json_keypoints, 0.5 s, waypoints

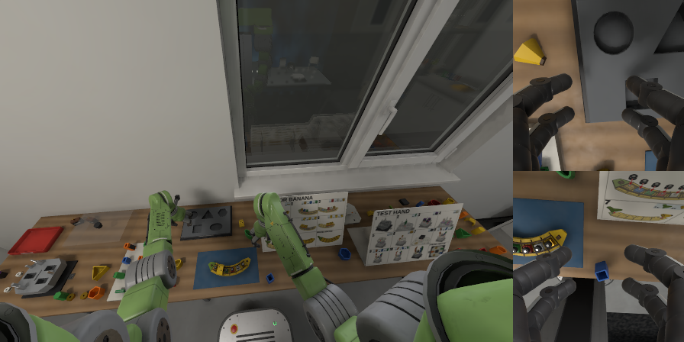R 397 -73 191, -6 0 -100, 8 -100 -1, 49, tips 18 -32 147, 18 33 147, -18 32 146, -18 -32 146. L 577 337 88, 17 -1 -99, -10 -99 -1, 50, tips 19 33 146, 18 -33 147, -18 -33 147, -18 33 147. Base. Camera 113 -8 923, 68 -7 -73, -10 -100 0
{"right": {"points": [404.0, -73.2, 310.9, 394.1, -38.7, 191.4, 399.9, -107.4, 190.9], "thumb": [18.4, -32.4, 146.7], "index": [18.4, 32.5, 147.0], "middle": [-18.4, 31.9, 146.5], "ring": [-18.4, -31.9, 146.5]}, "left": {"points": [556.4, 337.8, 206.1, 573.2, 301.6, 87.6, 580.2, 371.5, 88.1], "thumb": [18.6, 33.3, 146.3], "index": [18.4, -33.0, 146.7], "middle": [-18.4, -32.5, 146.8], "ring": [-18.4, 32.8, 146.6]}, "base": [0.0, 0.0, 0.000]}

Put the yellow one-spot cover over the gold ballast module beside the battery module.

{"right": {"points": [403.9, -73.3, 310.9, 393.9, -38.3, 191.3, 399.8, -107.9, 190.9], "thumb": [18.4, -32.5, 146.7], "index": [18.4, 32.8, 147.0], "middle": [-18.4, 32.2, 146.5], "ring": [-18.4, -32.2, 146.5]}, "left": {"points": [556.3, 337.6, 206.3, 573.1, 301.3, 87.7, 580.2, 371.5, 88.2], "index": [18.4, -33.3, 146.8], "middle": [-18.4, -32.9, 146.8], "ring": [-18.4, 33.2, 146.6]}, "base": [-0.6, 71.1, -0.032]}
